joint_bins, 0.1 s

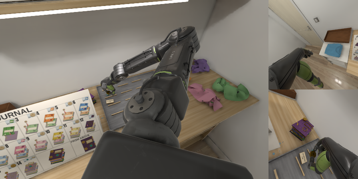R joints 60 107 -93 114 49 -29 55, 327 -531 88, -1 0 -100, 95 -32 -1, 11, tips 18 28 106, 18 65 108, 6 45 63, -10 43 55, -22 42 51. L joints 126 43 -82 87 89 -98 44, 497 221 524, 0 0 -100, -100 0 0, 96, tips 15 12 123, 21 -106 124, 4 -106 125, -13 -107 122, -28 -104 102. Torso joints 450. Base. Head -75 45. Camera 42 -80 622, 18 -69 -70, -97 -26 0

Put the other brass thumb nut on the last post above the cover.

121 123 138 121 163 134 82 0 128 128 128 128 128 128 128 128 128 128 128 128 128 128 128 128 128 128 128 128 128 128 255 128 128 128 128 128 128 128 128 128 128 128 128 128 128 128 128 128 128 128 128 128
